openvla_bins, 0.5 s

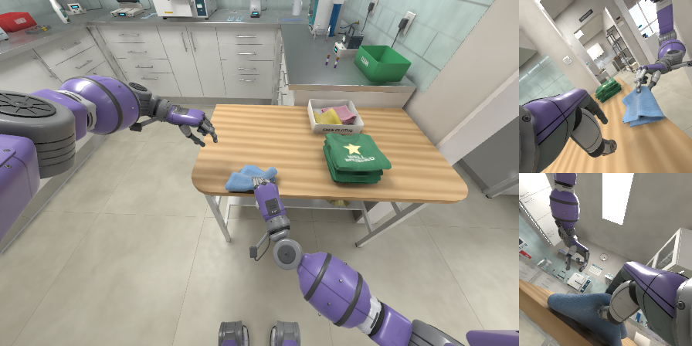R -13 34 548, -28 -38 88, -15 -89 -43, 2, tips 15 35 123, 16 59 124, 6 45 63, -10 43 56. L -173 -106 582, 38 57 73, -93 24 29, 20, tips 15 -22 124, 16 -71 125, 6 -44 74, -10 -40 66. Base. Head 0 52. Camera 1310, 0 -62 -78

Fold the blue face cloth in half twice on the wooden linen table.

124 105 121 115 131 126 0 128 128 128 128 128 128 128 128 128 128 128 128 128 128 128 128 128 128 54 128 128 128 128 128 128 128 128 128 128 128 128 128 128 128 128 128
